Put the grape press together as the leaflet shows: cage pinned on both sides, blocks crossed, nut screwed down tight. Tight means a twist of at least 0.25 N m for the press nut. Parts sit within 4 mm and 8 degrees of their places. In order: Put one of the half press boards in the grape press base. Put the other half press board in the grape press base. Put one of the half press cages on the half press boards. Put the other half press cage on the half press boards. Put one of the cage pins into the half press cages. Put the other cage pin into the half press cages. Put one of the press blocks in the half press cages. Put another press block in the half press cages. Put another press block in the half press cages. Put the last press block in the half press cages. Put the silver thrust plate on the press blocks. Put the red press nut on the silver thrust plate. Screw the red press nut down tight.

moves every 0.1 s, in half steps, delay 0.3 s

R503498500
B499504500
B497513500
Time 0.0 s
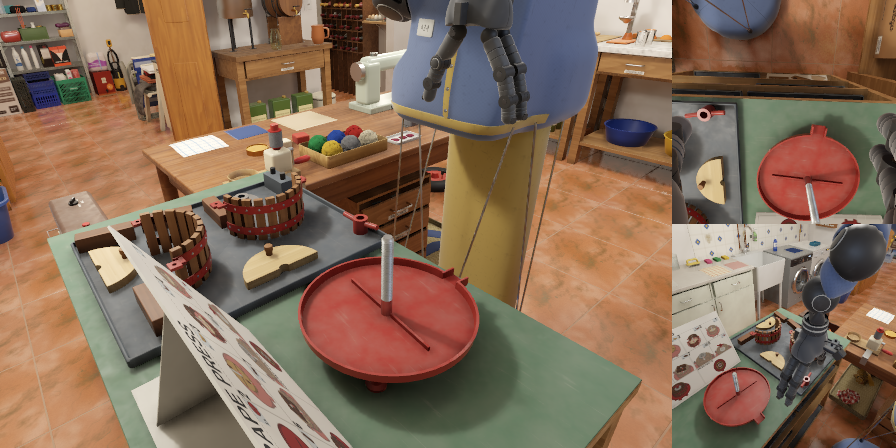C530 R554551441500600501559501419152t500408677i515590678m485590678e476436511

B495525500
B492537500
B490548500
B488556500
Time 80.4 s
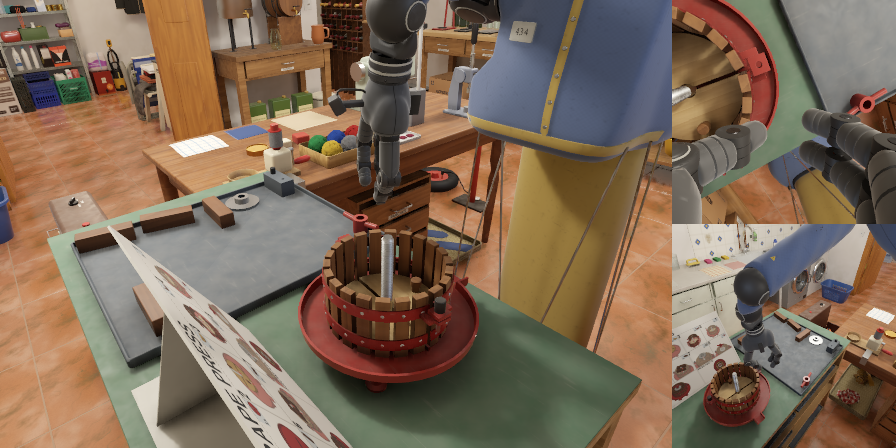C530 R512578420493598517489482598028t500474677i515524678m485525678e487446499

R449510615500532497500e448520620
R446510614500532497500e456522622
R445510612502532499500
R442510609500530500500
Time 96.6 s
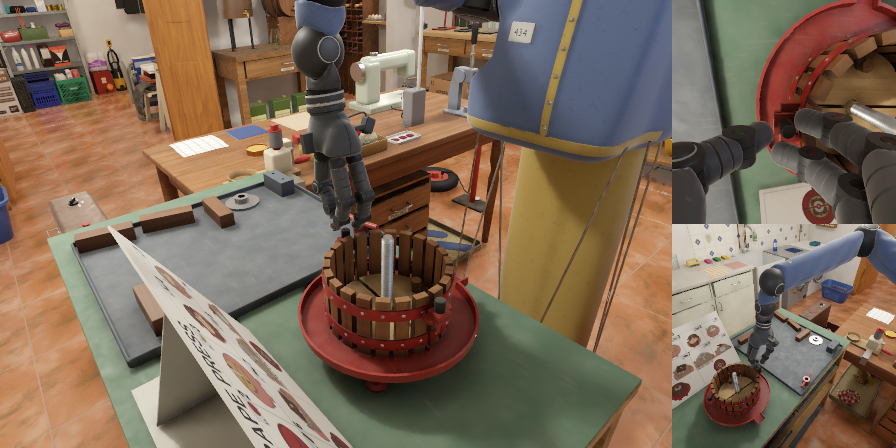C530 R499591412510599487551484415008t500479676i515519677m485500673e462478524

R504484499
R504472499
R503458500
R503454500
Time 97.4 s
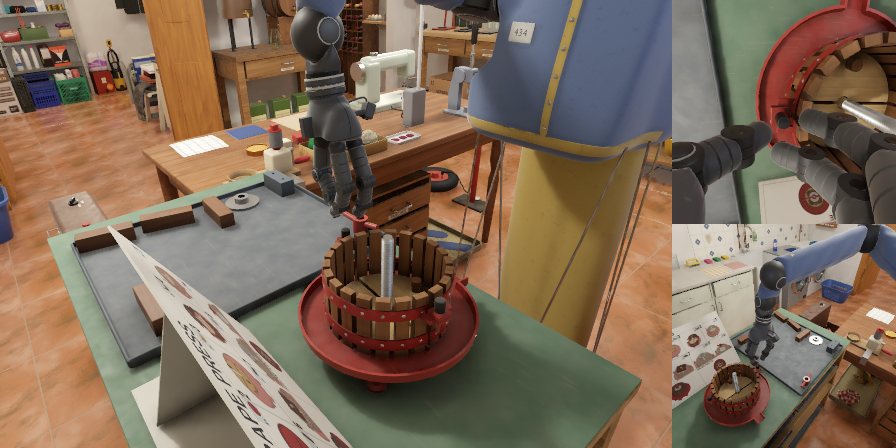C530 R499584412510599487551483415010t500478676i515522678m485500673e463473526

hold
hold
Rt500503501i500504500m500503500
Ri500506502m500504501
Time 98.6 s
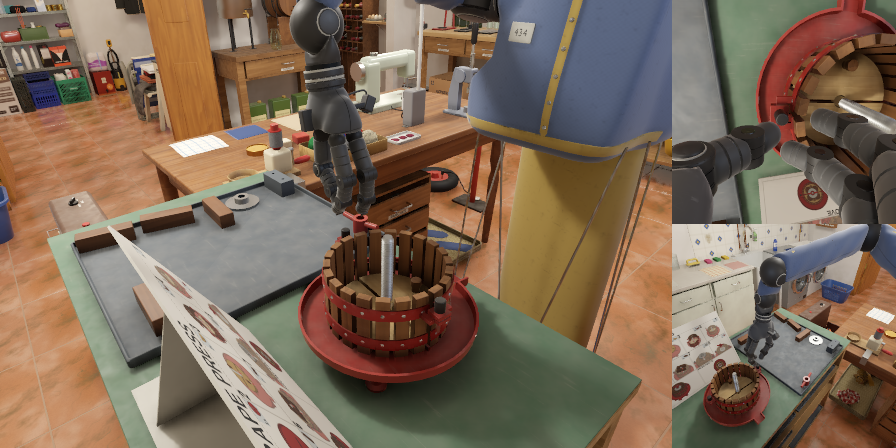C530 R499583412510599487551484415012t500487676i515533681m485508676e464472526

Ri500504500m500504501
Ri500504500m500504501
R500496500i500505500m500505501
R484494499500506500500i500505500m500505501
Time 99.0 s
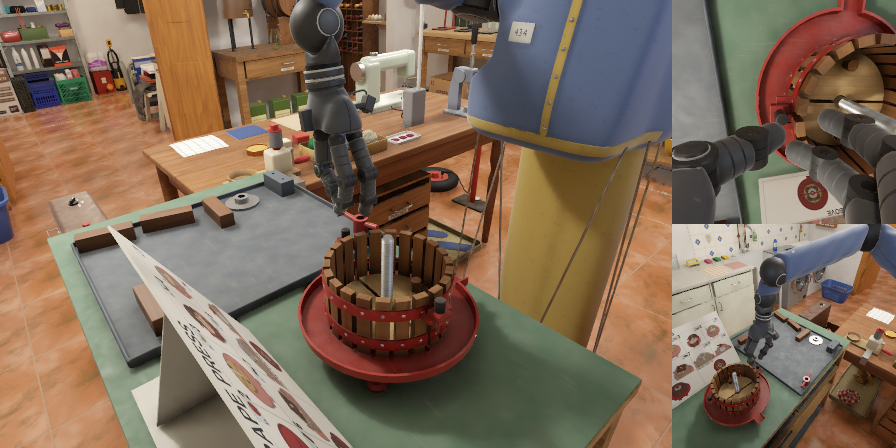C530 R499583412510599487551484415014t500490675i515540681m485513677e464472526

R462494498501512502500i500505499m500505500e497498510
R434504497500520503500i500504499m500505500e494506512
R416512496500526503500i500505499m500505500e490516514
R399520496501536504500i500505500m500506501e490526510
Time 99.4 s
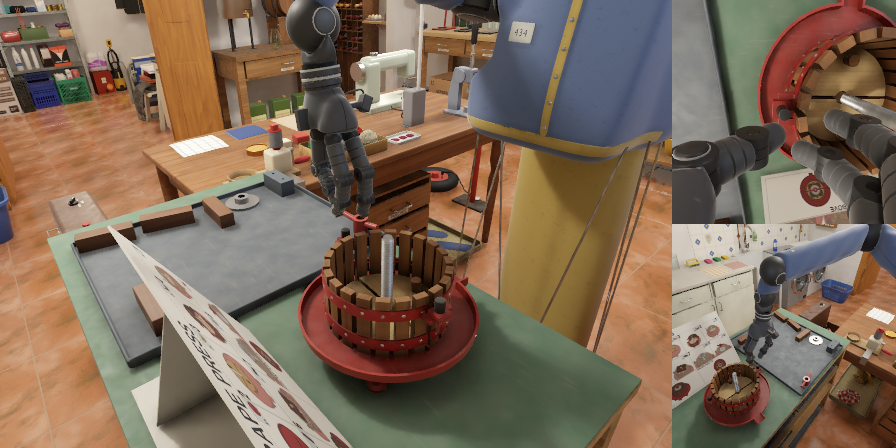C530 R497582412510599487548484414019t500490675i515545681m485518678e463472526

R389522495501544504500i500506500m500506501e492526506
R386524495502548506500i500505499m500506501e493526500
R386522495502552506500i500505499m500505501e494528495
R386522495502554506500i500505499m500505500e495528486
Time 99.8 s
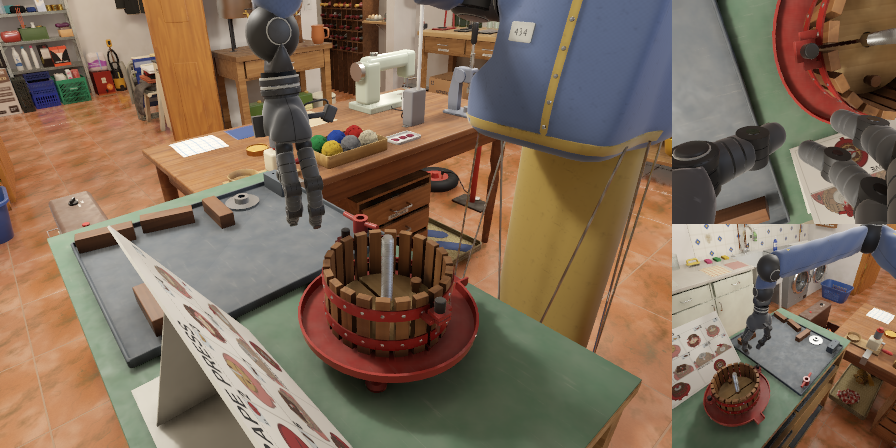C530 R477586411505599486529485405025t500490675i515551681m485525679e462474529

R383522494503554508500i500505499m500505500e498530480
R385524493503554508500i500505499m500505500e501532467
R385526493502554506500i500505499m500505500e504532460
R385526493502550506500i500505499m500505500
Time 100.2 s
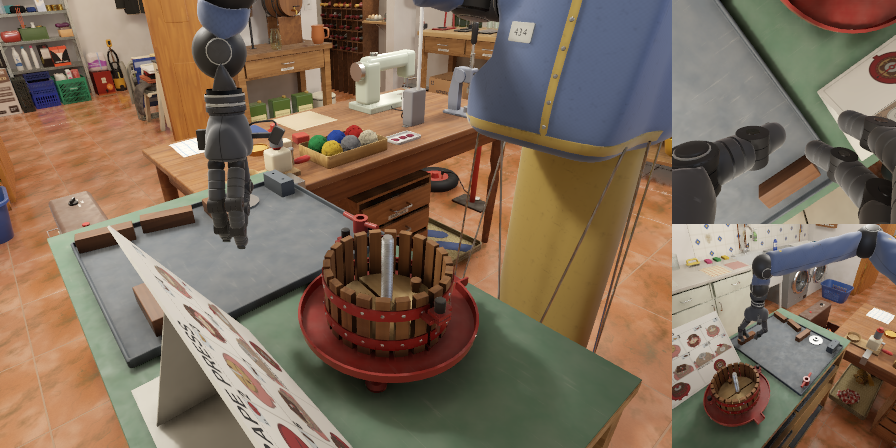C530 R453591411498599487493487401031t500490675i515557680m485531680e461479528

R392532496503546505500i500504499m500505500
R412550496503540505500m500505500
R438566495503532505500m500505500
R468568496502522506500m500505500
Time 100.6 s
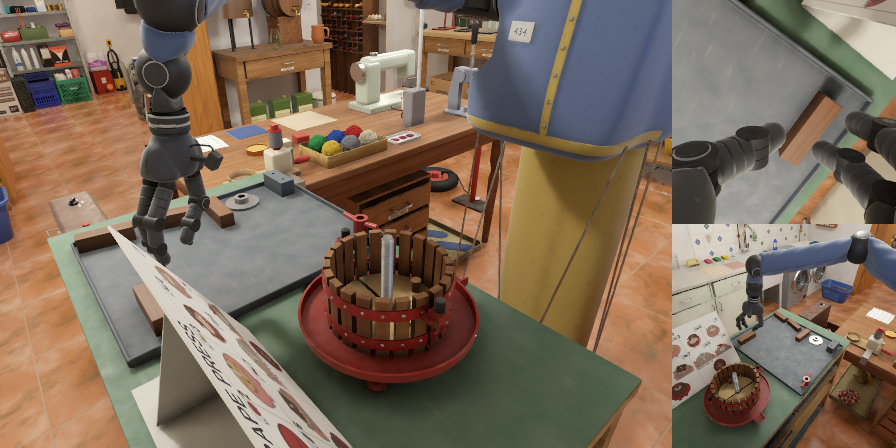C530 R428597410491599492458489410037t500490675i515563678m485537680e461485521

R489556498501512504500m500505500e504542475
R502530499m500505500e502524486
R504508499500502503500m500505500e503510490
R504496499m500505499e503504493
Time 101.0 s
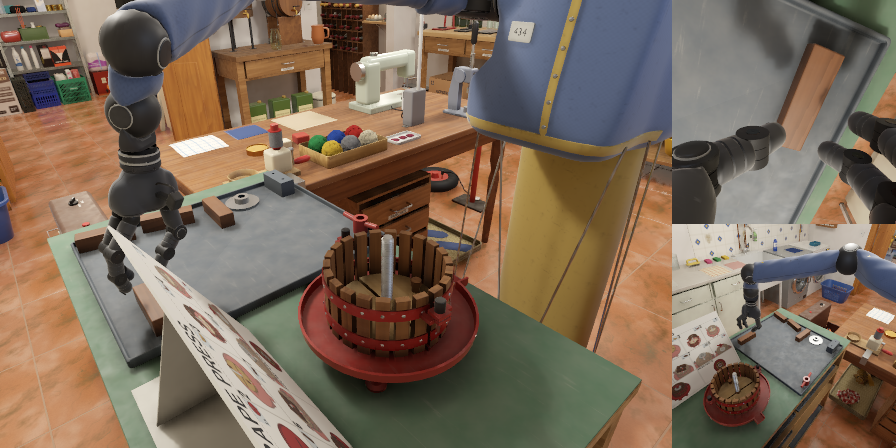C530 R416610410489599496441490420041t500490675i515564678m485543680e463495512

Rm500504499e503506493
Rm500504499
Rm500505499
Rm500505499
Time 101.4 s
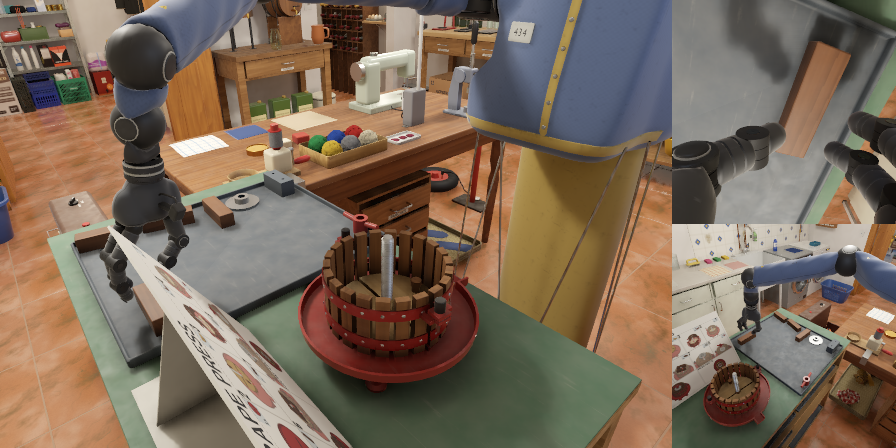C530 R416613410487599496440489421044t500490675i515564678m485549679e463497512

Rm500505500
Rm500503500
hold
hold
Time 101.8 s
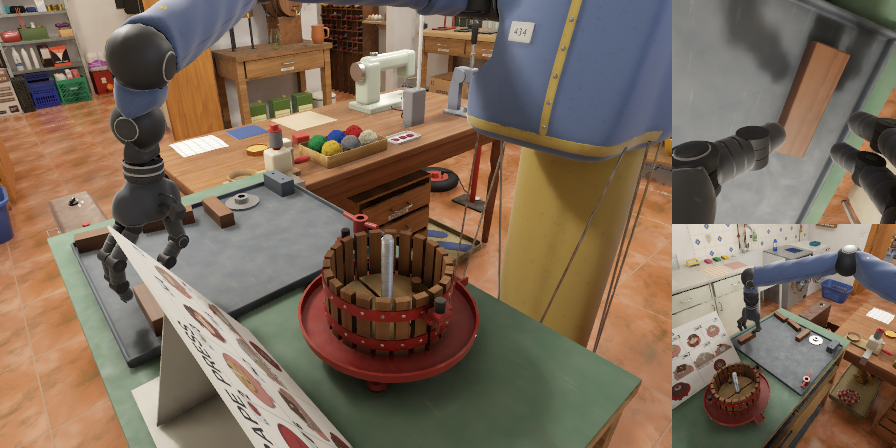C530 R416613410487599496440489421047t500490675i515564678m485554678e463497512

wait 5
R504508499
R504520499500498500500
R504534499
R503536500
R504532502498500501500
R504522499
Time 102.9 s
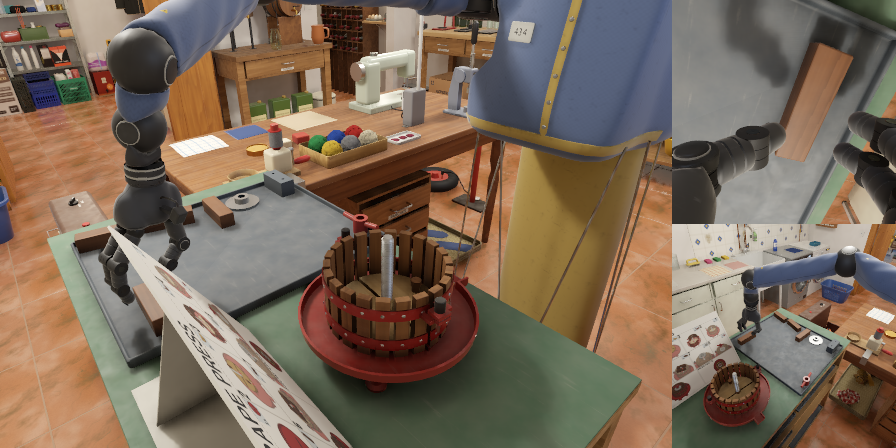C530 R416615409488599496440489421048t500490675i515564678m485556678e463498511

R504510499
hold
R503498500500500500500
hold
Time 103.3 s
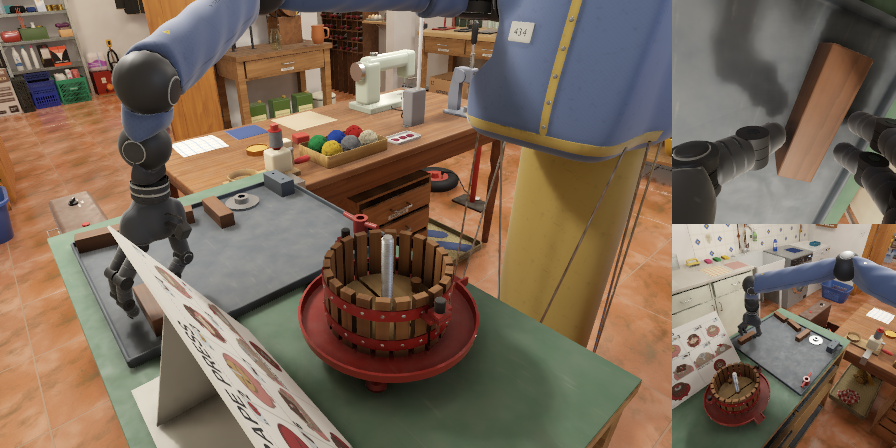C530 R416622410487599496440489421048t500490675i515564678m485556678e462503511

Rt500509495i500493500m500493500
R503496500
Rt500509495i500493500m500493500
Rt500508496i500493500m500493500
Rt500507496i500493500
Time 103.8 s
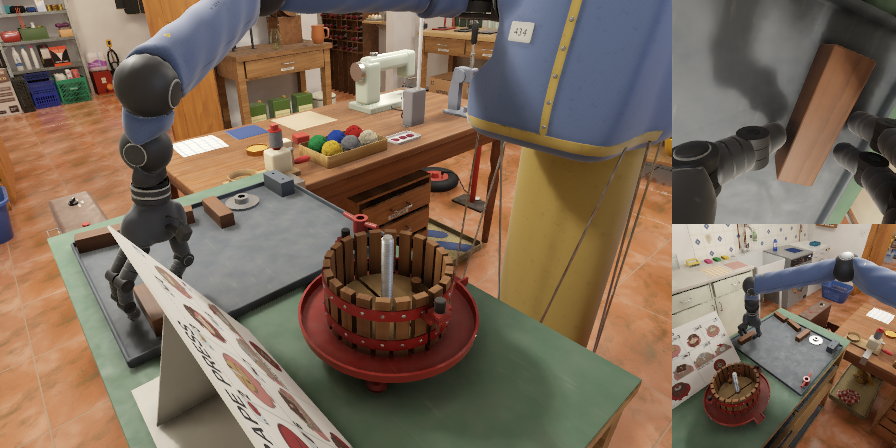C530 R416623409487599495440489421044t500492674i515563678m485555678e462503511

Rt500507496m500494500
Rt500508496
hold
hold
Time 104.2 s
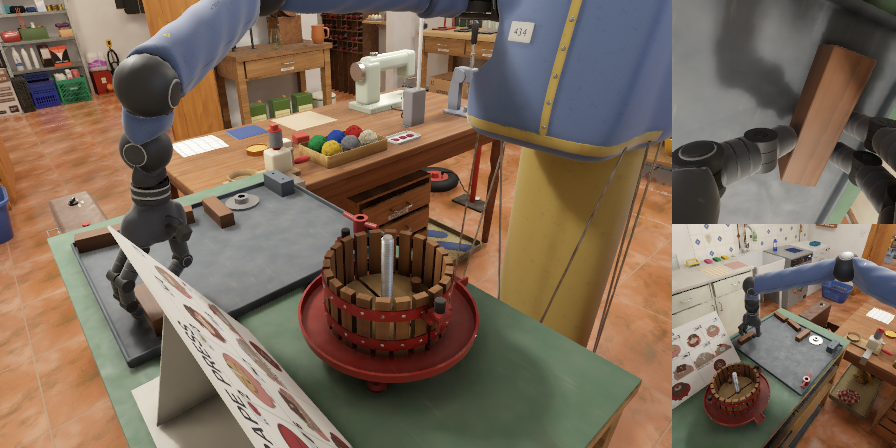C530 R416623409487599495440489421032t500499671i515558678m485550678e462503511

Rm500493499
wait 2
R503474500
R503448500500498500500
R503418500500490500500e504456502
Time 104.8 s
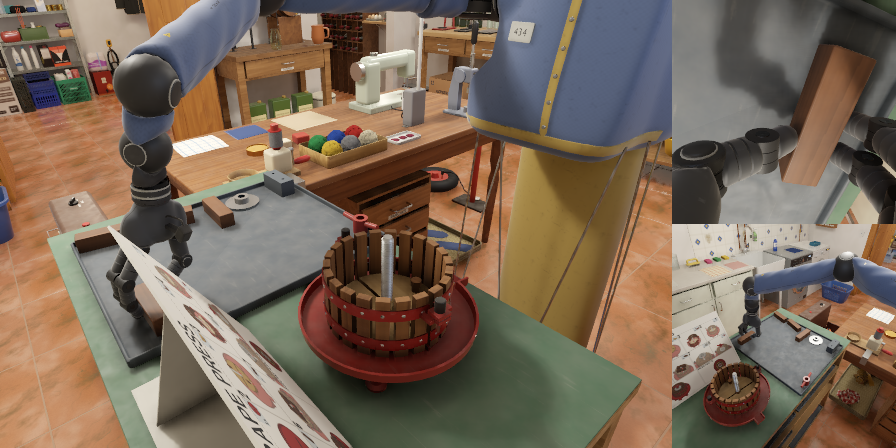C530 R416623409487599495440489421032t500500670i515558678m485550678e462503511

R507400500500480500500e505444507
R527386493500470500500e507432507
R551390486500466500500
R586412476500460500500
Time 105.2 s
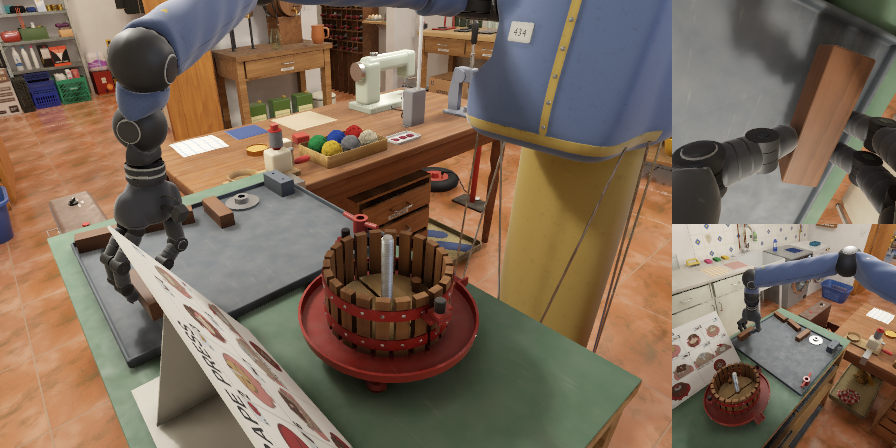C530 R416612410488599495444489418032t500500671i515558678m485550678e462498513

R610440469502458499500
R624454464502454499500e514466485
R626456463502454499500e517462483
R627456464502452499500e519464479
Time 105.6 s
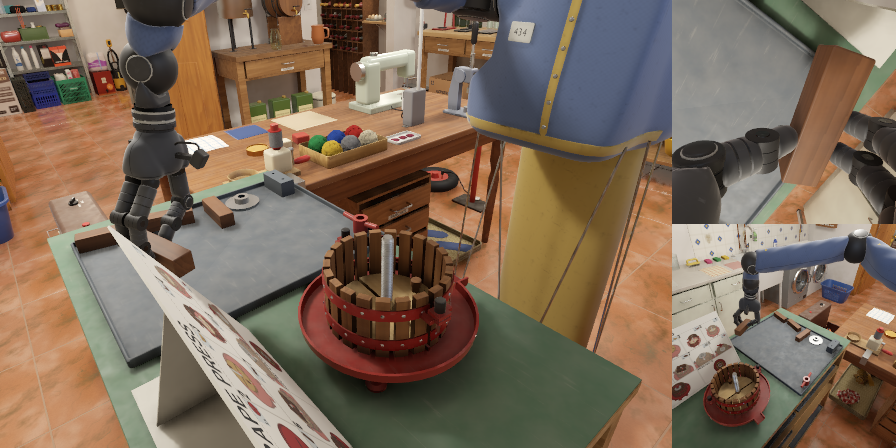C530 R429592406489599491468488406032t500500670i515558678m485550678e463483517

R627456464502450499500e520470476
R627456464500448497500e520472473
R626456463500448497500e524470468
R626458463499450498500e527472462
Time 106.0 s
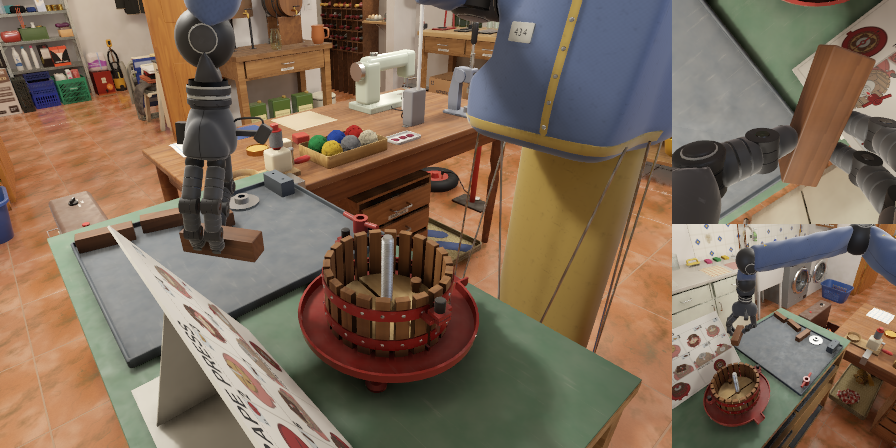C530 R454583398492599489501489401032t500500670i515558678m485550678e467474514

R627458462500450500500e530470459
R626456463502452499500e533470457
R627458464500454497500e537472455
R627470464500456497500e537480452
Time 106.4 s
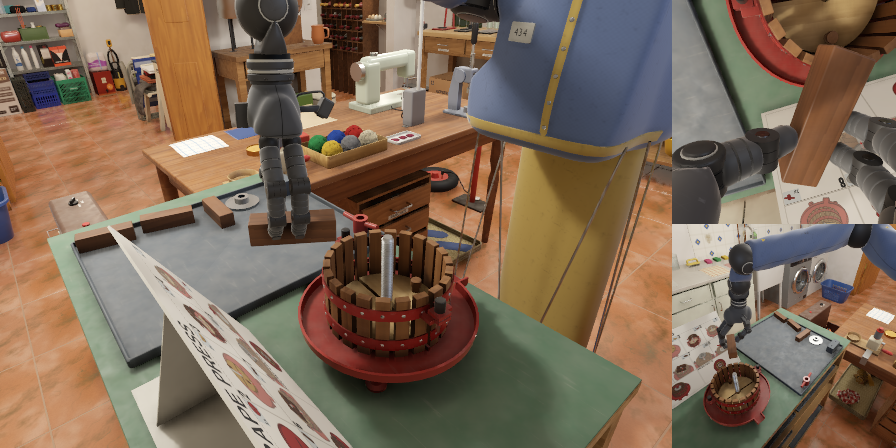C530 R479575390497599487536489408032t500500670i515558678m485550678e472467509

R613490466500460500500e533492450
R580538475500466500500e517522454
R541578488499472498500e499546467
R510588497500480497500e487554482
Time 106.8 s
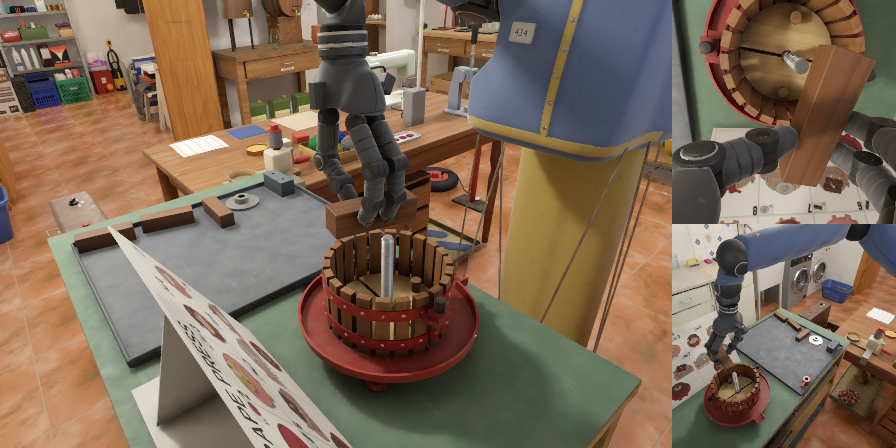C530 R504568383501599487564489424032t500500670i515558678m485550678e479460500

R502564499499488498500e489542488
R503534500
R506508501
hold
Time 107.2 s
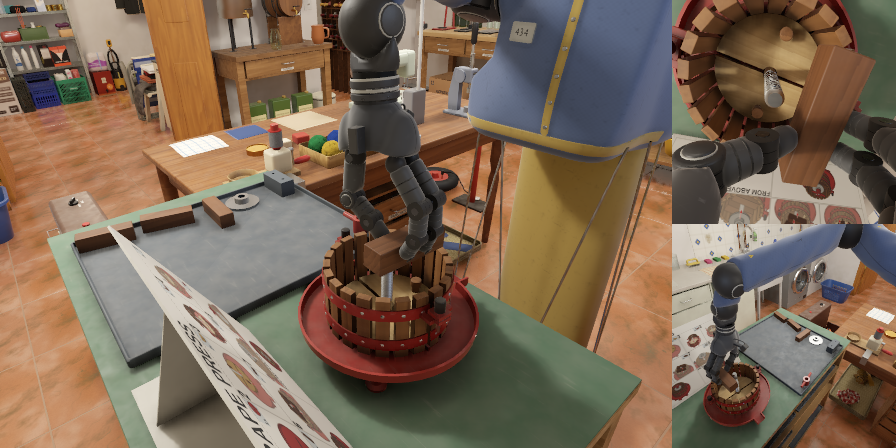C530 R512582380504599488577489437032t500500670i515558678m485550678e481465492

hold
R499502506500502497500
R497508510500506497500
R497516510
